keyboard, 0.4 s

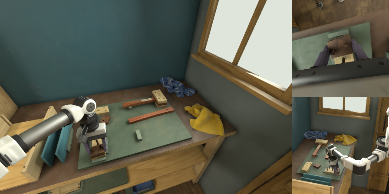R -218 540 314, 7 97 -25, -96 0 -28, 57. Base. Camera 595, 0 61 79, 100 0 0

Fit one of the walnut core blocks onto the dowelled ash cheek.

> r1 z15
